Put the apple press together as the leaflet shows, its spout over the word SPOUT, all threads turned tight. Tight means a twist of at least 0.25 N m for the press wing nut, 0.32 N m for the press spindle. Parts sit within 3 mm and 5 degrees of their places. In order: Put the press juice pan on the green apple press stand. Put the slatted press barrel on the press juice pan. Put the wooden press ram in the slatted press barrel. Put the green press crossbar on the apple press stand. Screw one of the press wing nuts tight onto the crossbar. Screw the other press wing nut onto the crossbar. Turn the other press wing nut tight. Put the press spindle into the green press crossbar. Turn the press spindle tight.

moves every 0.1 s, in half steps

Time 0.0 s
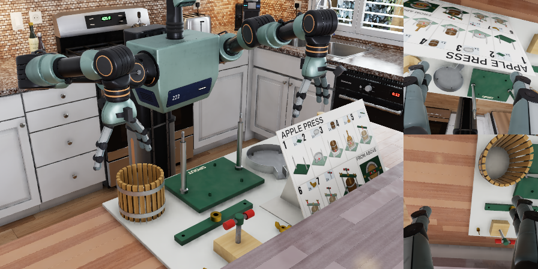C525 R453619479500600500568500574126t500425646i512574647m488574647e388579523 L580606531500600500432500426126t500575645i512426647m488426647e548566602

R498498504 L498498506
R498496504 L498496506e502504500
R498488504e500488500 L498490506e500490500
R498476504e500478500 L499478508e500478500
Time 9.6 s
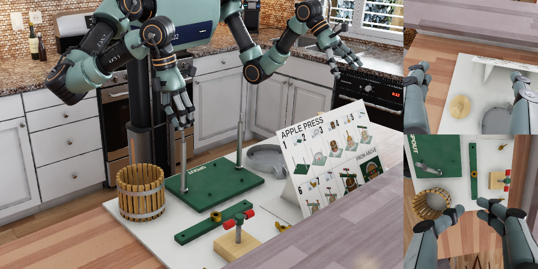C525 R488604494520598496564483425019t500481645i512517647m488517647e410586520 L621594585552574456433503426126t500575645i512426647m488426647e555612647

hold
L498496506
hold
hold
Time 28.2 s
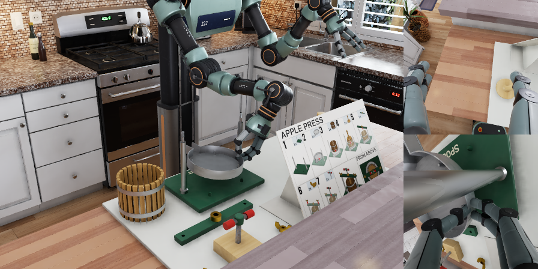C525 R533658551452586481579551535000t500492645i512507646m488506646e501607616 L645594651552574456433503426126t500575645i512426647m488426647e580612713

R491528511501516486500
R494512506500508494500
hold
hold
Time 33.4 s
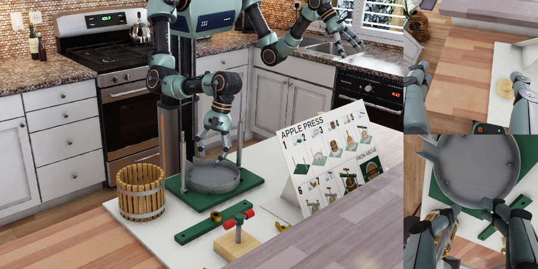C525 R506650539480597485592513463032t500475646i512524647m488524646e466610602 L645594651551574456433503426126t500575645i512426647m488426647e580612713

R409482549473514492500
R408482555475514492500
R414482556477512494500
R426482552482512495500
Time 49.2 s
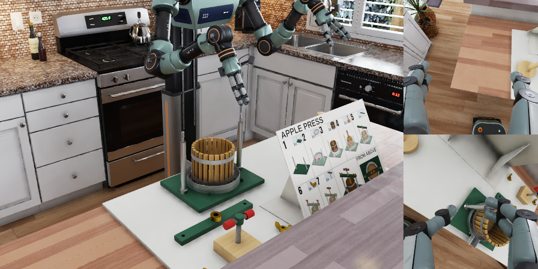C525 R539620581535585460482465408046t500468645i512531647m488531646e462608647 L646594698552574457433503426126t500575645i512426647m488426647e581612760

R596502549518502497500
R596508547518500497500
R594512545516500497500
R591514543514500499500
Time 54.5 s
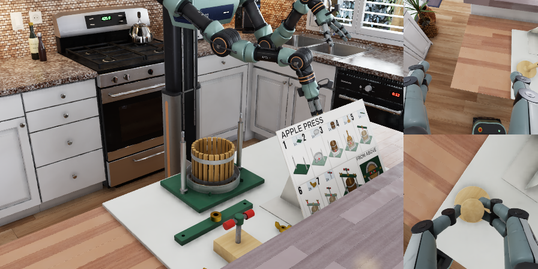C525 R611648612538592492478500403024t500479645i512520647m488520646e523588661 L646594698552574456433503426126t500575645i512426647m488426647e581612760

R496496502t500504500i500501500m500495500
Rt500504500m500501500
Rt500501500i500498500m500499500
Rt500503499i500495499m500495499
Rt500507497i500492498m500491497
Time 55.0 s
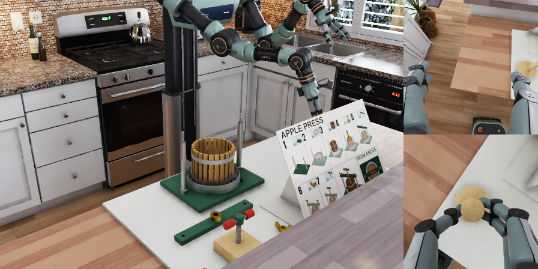C525 R611648612538592492478500403020t500482645i512520647m488518647e523588661 L646594698552574456433503426126t500575645i512426647m488426647e581612760

Rt500506497i500494498m500493497
R496484502t500507497i500494498m500493497
R496458502m500493498
R498438502t500508497
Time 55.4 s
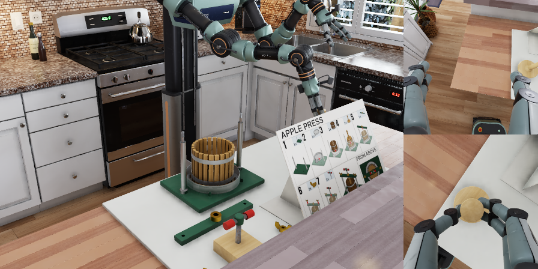C525 R611643612538592492478500403019t500483645i512519646m488517646e522589662 L646594698552574456433503426126t500575645i512426647m488426647e581612760

R498430502
R496430502t500509497i500494498m500492498
R496434500t500510497i500493498
R496450500t500511496i500492497m500491497
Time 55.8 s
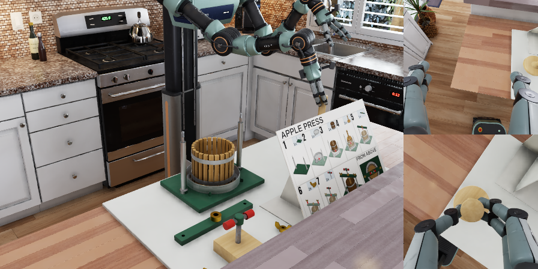C525 R611629612538592491478500403018t500483645i512519646m488517647e523588662 L646594698552574456433503426126t500575645i512426647m488426647e581612760

R496474502
R496490502i500492498
hold
hold
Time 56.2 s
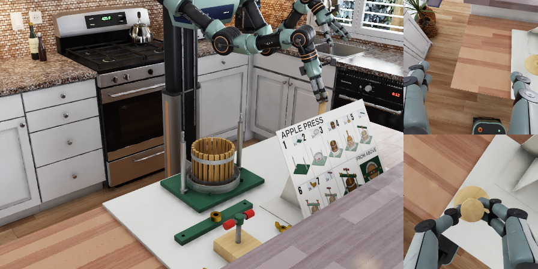C525 R611628612538592492478500403018t500483645i512519647m488517647e524587662 L646594698552574456433503426126t500575645i512426647m488426647e581612760

R468474474500504502500
R440450448500508504500
R427438437500510502500
R423440437500510502500
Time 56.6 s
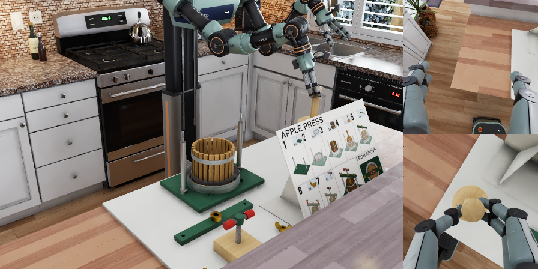C525 R600618601536593490472500404018t500483645i512519647m488517646e520588657 L646594698552574456433503426126t500575645i512426647m488426647e581612760

R423440439500510502500
R428442441500510502500
R428442441500510502500
R426442441500510502500
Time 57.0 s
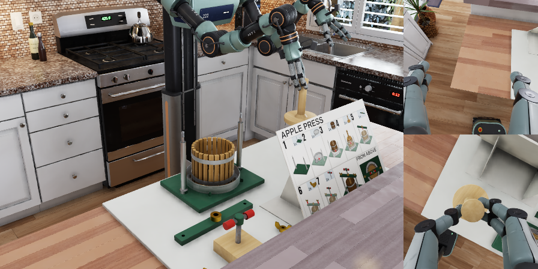C525 R585607588534593487465500406018t500483645i512519647m488517646e513586647 L646594698552574456433503426126t500575645i512426647m488426647e581612760

R422442442500510502500
R422444444500510500500
R420446442500512500500
R418450444498512500500
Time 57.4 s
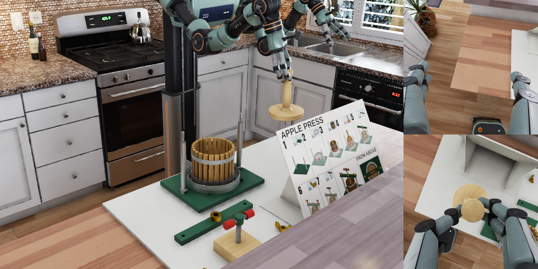C525 R568596575532593484458499409018t500483645i512519647m488517646e505582637 L646594698552574456433503426126t500575645i512426647m488426647e581612760

R418452446498512500500
R416454448500512500500
R412460448500514498500
R408466451500514498500
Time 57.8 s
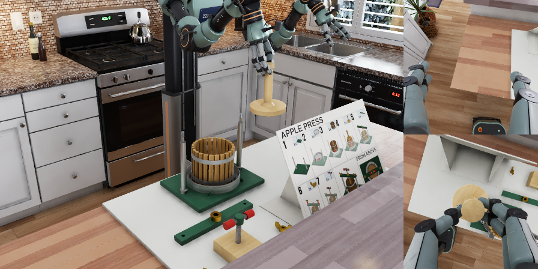C525 R550587563531593481449499414018t500483645i512519647m488517646e494578628 L646594698552574456433503426126t500575645i512426647m488426647e581612760

R402474453500514500500
R403482457500516500500
R401496461500518500500
R399508465500520500500
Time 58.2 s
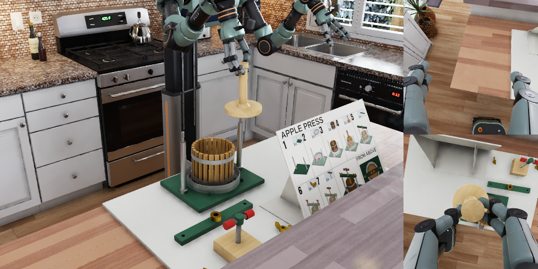C525 R532585554529593478440500420018t500483645i512519647m488517646e479575622 L646594698552574456433503426126t500575645i512426647m488426647e581612760

R404528473500520502500
R410546478498520500500
R425566485498522498500
R439578492498524496500
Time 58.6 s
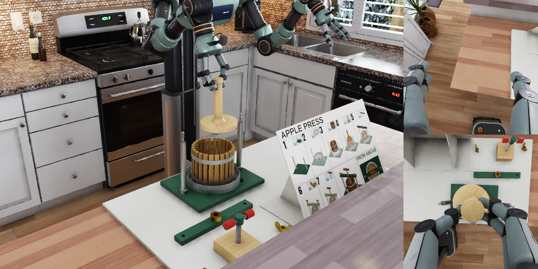C525 R512597547525593473427500432018t500483645i512519647m488517646e461579623 L645594698552574456433503426126t500575645i512426647m488426647e581612760

R466572498498516496500
R488554503498508498500
R500532506
R502514506
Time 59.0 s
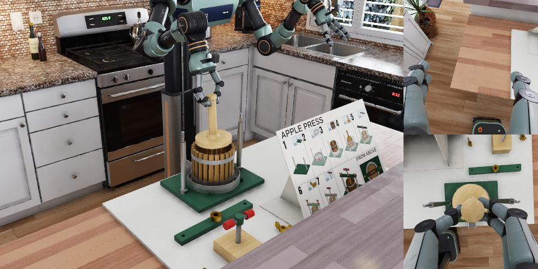C525 R509608547525592470423500436018t500483645i512519647m488517646e453584626 L646594698552574456433503426126t500575645i512426647m488426647e581612760

R500502504
R498498504
hold
hold
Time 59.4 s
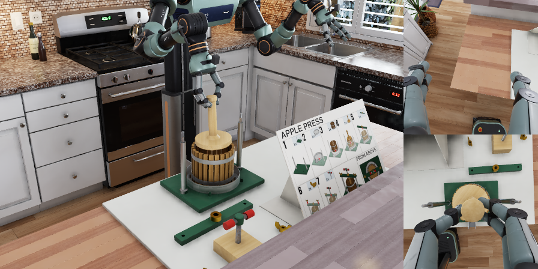C525 R509609547525592470423500436018t500483645i512519647m488517646e453584626 L646594698552574456433503426126t500575645i512426647m488426647e581612760

hold
hold
R502494506
R504494506
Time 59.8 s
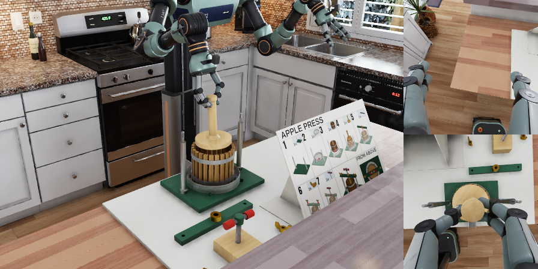C525 R509609547525592470423500436018t500483645i512519647m488517646e453584626 L646594698552574456433503426126t500575645i512426647m488426647e581612760

R502494506
hold
hold
R494500504
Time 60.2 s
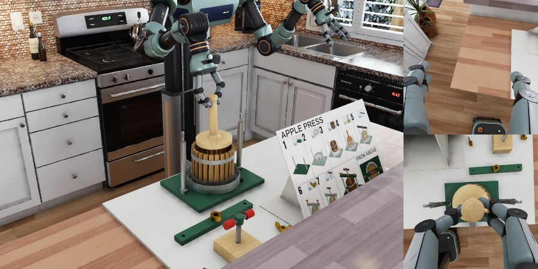C525 R509609547525592470423500436018t500483645i512519647m488517646e453584626 L646594698552574456433503426126t500575645i512426647m488426647e581612760

R492506505
R494510504
R496514506
R498520506
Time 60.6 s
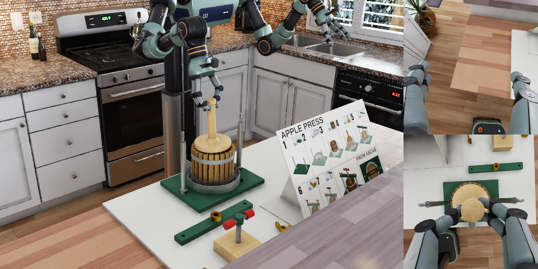C525 R508612547525592470423500436018t500483645i512519647m488517646e452585627 L646594698552574456433503426126t500575645i512426647m488426647e581612760

R500524504
R500542504t500510497i500491497m500492498
R500562504
R498570504
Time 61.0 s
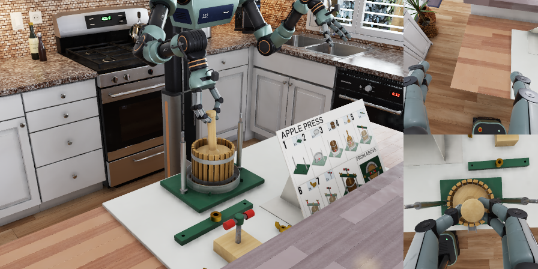C525 R508623547525592471423500436018t500483645i512519647m488517647e452588629 L646594698552574456433503426126t500575645i512426647m488426647e581612760

R498568504
R498570504
R500566504
R500550504
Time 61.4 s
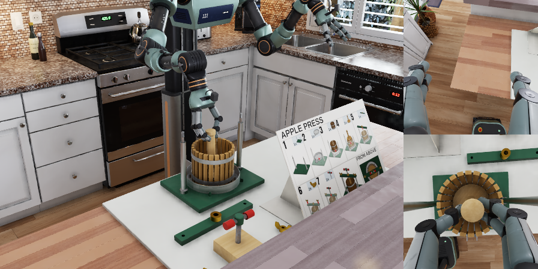C525 R508639547525592471423500436018t500483645i512519647m488517647e453593632 L646594698552574456433503426126t500575645i512426647m488426647e581612760

R500528504
R506512504
R512504501
hold
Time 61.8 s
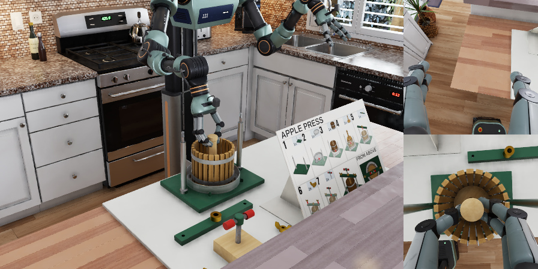C525 R510642547525592470423500436018t500483646i512519647m488517647e455595633 L646594698552574456433503426126t500575645i512426647m488426647e581612760

R504498504
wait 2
Rt500508497i500494498m500494498
Rt500503499i500498499m500498499
Rt500499500i500501500m500501500
R498498502t500498500i500502500m500502500
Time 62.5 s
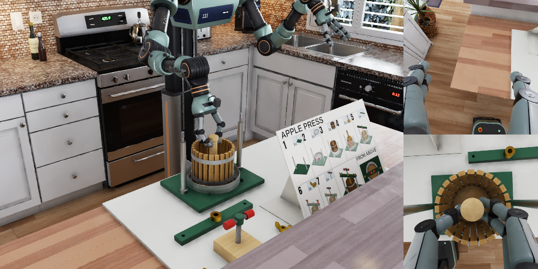C525 R510642547525592470423500436021t500482646i512520647m488518647e456595633 L646594698552574456433503426126t500575645i512426647m488426647e581612760

Rt500497500i500503500m500503500
Rt500496500i500504500m500504500
Rt500488500i500511500m500511500
Rt500486500i500511500m500513500
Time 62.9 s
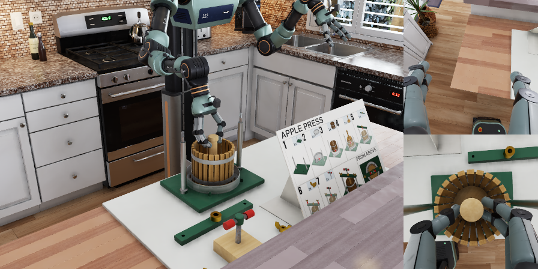C525 R510642547525592470423500436037t500473646i512527647m488526647e456595633 L646594698552574456433503426126t500575645i512426647m488426647e581612760

Rt500490500
hold
hold
hold
R498492506
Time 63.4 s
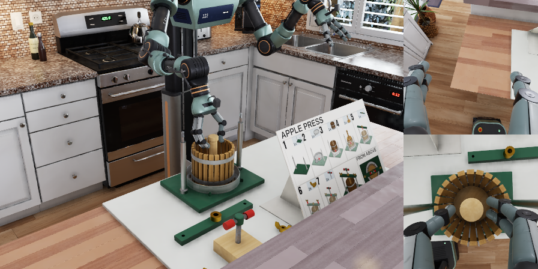C525 R510642547525592470423500436050t500466646i512533647m488533647e455595633 L646594698552574456433503426126t500575645i512426647m488426647e581612760

R493472513
R487448519
R482430523
R480424534498500498500
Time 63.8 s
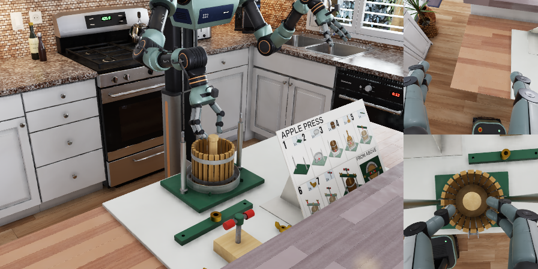C525 R508633550525592470423500436050t500466646i512533647m488533647e449593633 L646594698552574456433503426126t500575645i512426647m488426647e581612760

R480426552
R479432568
R481446572502500500500
R485458565
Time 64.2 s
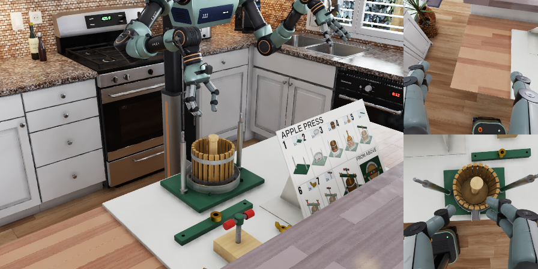C525 R504619562525592469423499436050t500466646i512533647m488533647e432584633 L645594698552574456433503426126t500575645i512426647m488426647e581612760

R493476543
hold
hold
hold
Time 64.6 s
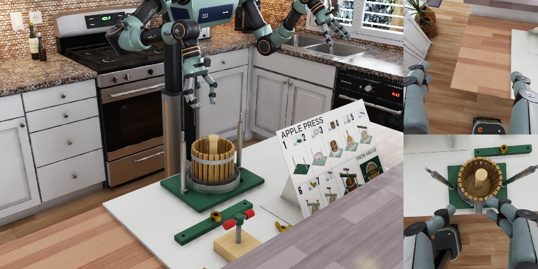C525 R503617567525592470423500436050t500466646i512533647m488533647e427579633 L646594698552574456433503426126t500575645i512426647m488426647e581612760

hold
hold
R494496504
hold
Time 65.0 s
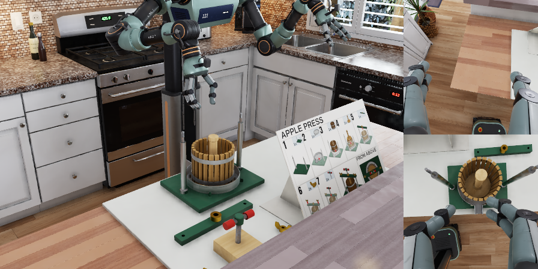C525 R503617567525592470423500436050t500466646i512533647m488533647e427579633 L646594698552574456433503426126t500575645i512426647m488426647e581612760

hold
hold
hold
B499497503
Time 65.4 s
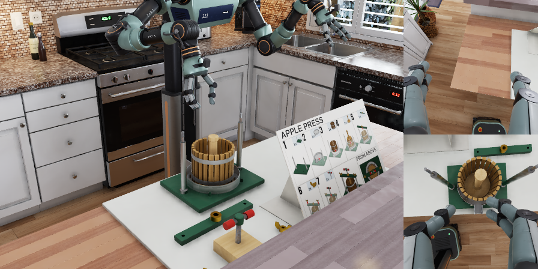C525 R503617566525592470423500436050t500466646i512533647m488533647e426579633 L646594698552574456433503426126t500575645i512426647m488426647e581612760

B496492507
B493486512
R492498503500500500500 B490480517
B488473522
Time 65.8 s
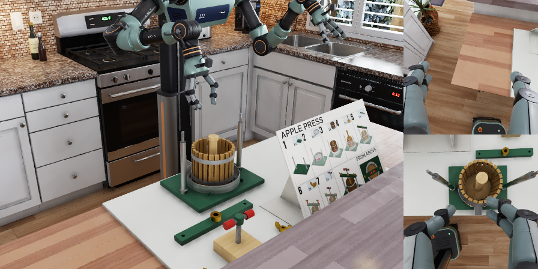C525 R504616565526592471426500433050t500466646i512533647m488533647e425578629 L641594702553574458436503423126t500575645i512426647m488426647e575612761

B486467526
B484462530
B482459534
B480453539
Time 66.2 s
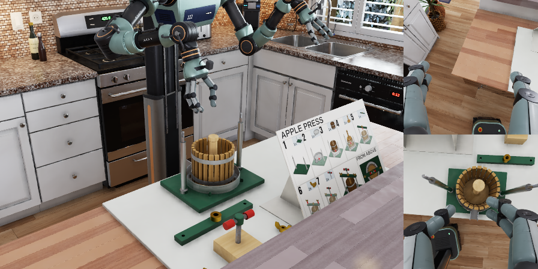C525 R504617559529592473433500426050t500466646i512533647m488533647e420579616 L628594708557574464444503417126t500575645i512426647m488426647e558612761

B478449542
B476444546
B475440550
B474438551
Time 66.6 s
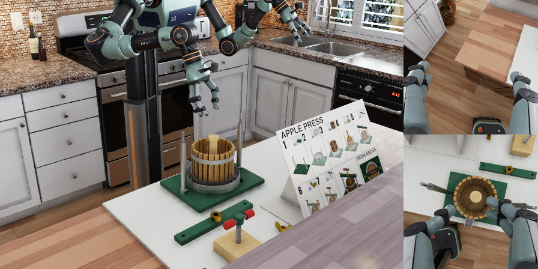C525 R507616551532592478444500417050t500466646i512533647m488533647e416579597 L609594716562574472456503410126t500575645i512426647m488426647e533612759

B474437552
B473435554
B472431557
B471430558
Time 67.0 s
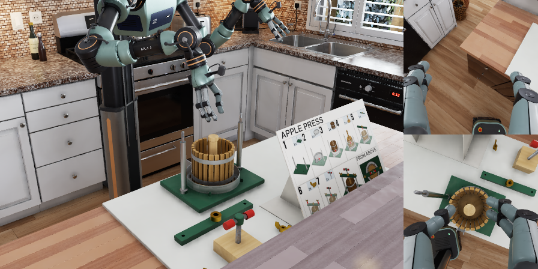C525 R512616542535592483458500409050t500466646i512533647m488533647e415579573 L586594722565574482471503404126t500575645i512426647m488426647e504612751

B472432556
B472431556
B472431556
B472433555
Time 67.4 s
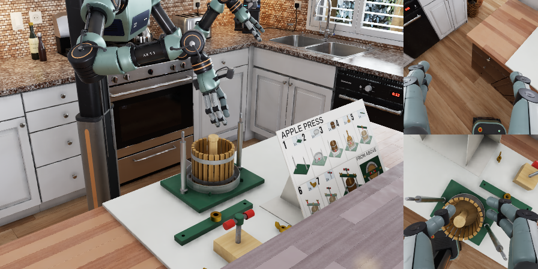C525 R518617534538592489474500404050t500466646i512533647m488533647e418579548 L561594723567574494487503401126t500575645i512426647m488426647e476612739

B474437552
B475438551
B475441549
B475443547
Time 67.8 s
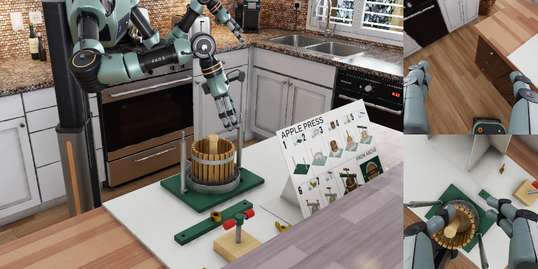C525 R525617528539592495488500401050t500466646i512533647m488533647e424579526 L539594721567574504502503400126t500575645i512426647m488426647e452612724

B478449542
B480452540
B482457536
B484462531
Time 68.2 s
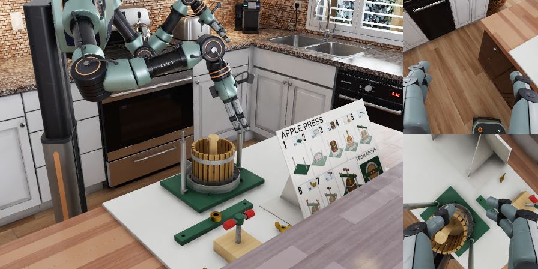C525 R531617523539592500500500400050t500466646i512533647m488533647e431579510 L523594717567574512514503401126t500575645i512426647m488426647e435612710

B486468527
B488473523
B490479518
B492484513
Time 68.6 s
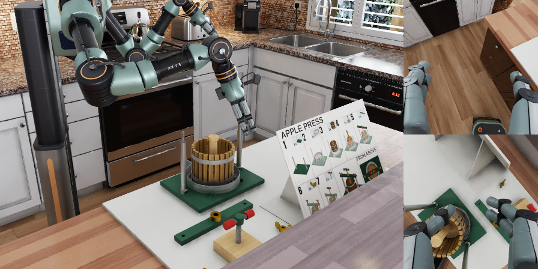C525 R534617522539592502506500400050t500466646i512533647m488533647e436579501 L514594715566574516520503402126t500575645i512426647m488426647e426612701

B495491508
hold
hold
hold
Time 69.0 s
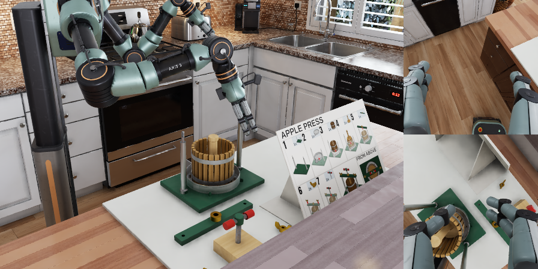C525 R535617522539592503507500400050t500466646i512533647m488533647e436579499 L513594715566574516521503402126t500575645i512426647m488426647e424612699

hold
hold
hold
hold
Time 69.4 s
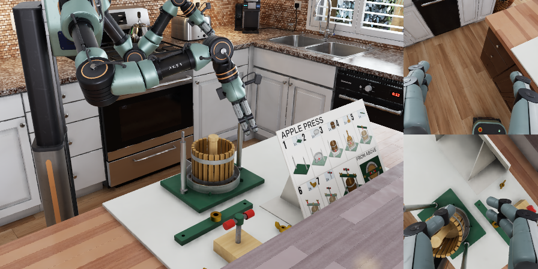C525 R535617521539592503507500400050t500466646i512533647m488533647e436578499 L513594714566574516521503402126t500575645i512426647m488426647e424612699

hold
hold
hold
R494502498500498500500
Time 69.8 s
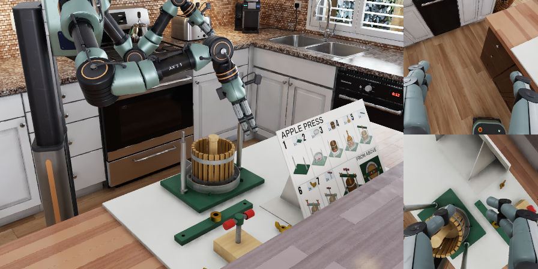C525 R535617522539592503507500400050t500466646i512533647m488533647e436579499 L513594715566574516521503402126t500575645i512426647m488426647e424612698

R483530481498488506500
R471560462495476512500
R465574454493470515500
R462574453495470514500
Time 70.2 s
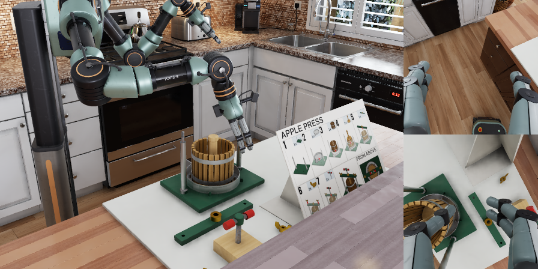C525 R529630514530595505524498403050t500466646i512533647m488533647e433578497 L513594714566574516521503402126t500575645i512426647m488426647e424612698

R460578453495470514500
R459576455495470512500
R457574455495470512500
R454574451497470510500
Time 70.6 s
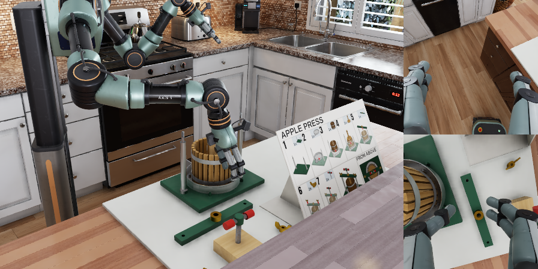C525 R521647503520598508545498411050t500466646i512533647m488533647e430580497 L513594715566574516521503402126t500575645i512426647m488426647e424612699

R454572453497470510500
R455570455497470508500
R457564459496472506500
R461554465496478506500
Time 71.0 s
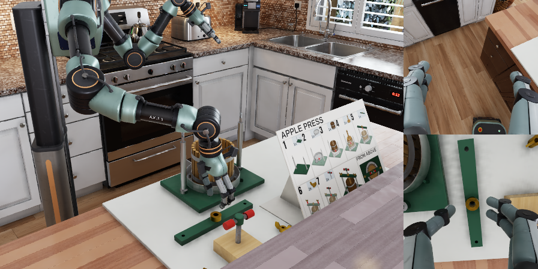C525 R512662494512599510563500422050t500466646i512533647m488533647e428584499 L513594714566574516521503402126t500575645i512426647m488426647e424612699

R476530480496488504500
hold
hold
hold
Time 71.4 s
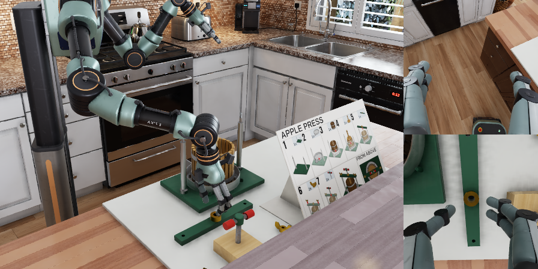C525 R510665492510599509565500424050t500466646i512533647m488533647e428586500 L513594715566574516521503402126t500575645i512426647m488426647e424612699

hold
hold
R500496502
hold
hold
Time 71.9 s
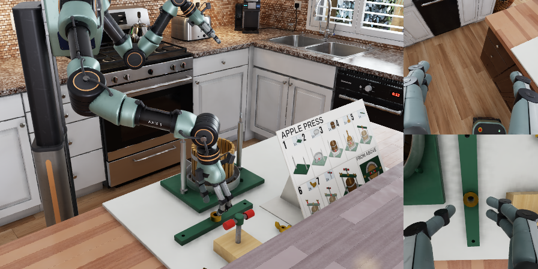C525 R511664492510599509565500424050t500466646i512533647m488533647e428586501 L513594714566574516521503402126t500575645i512426647m488426647e424612699

hold
R498518502500498500500
R500538504
R500546506
R502540506500500498500
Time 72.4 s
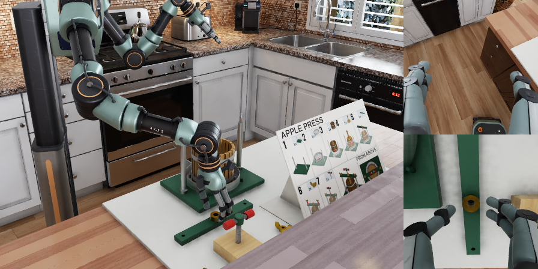C525 R511671493510599509566501425050t500466646i512533647m488533647e430591505 L513594714566574516521503402126t500575645i512426647m488426647e424612699

R502536506
R500530504
R498516504
R496504502500500500500
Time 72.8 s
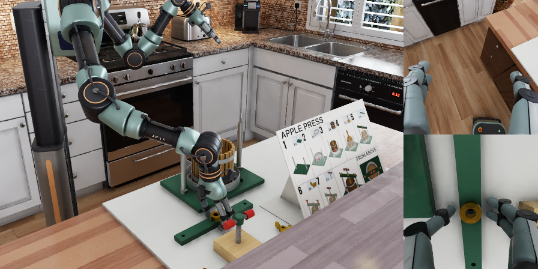C525 R512678493511599509566500425050t500466646i512533647m488533646e432595509 L513594715566574516521503402126t500575645i512426647m488426647e424612698

R496500502
Rm500499500
Rt500505499i500495499m500496500
Ri500494499m500495500
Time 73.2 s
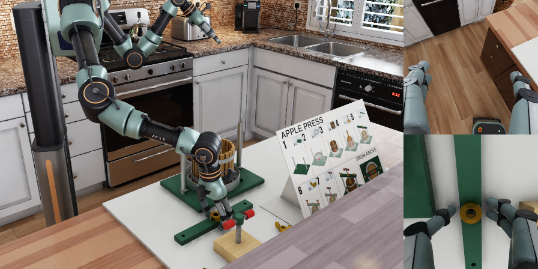C525 R512678493511599509566500425047t500469645i512531647m488533646e432595509 L513594715566574516521503402126t500575645i512426647m488426647e424612698

Rt500505500i500494500
Rt500504500i500495500m500495500
Rt500504500i500495500
Rt500505500i500495500
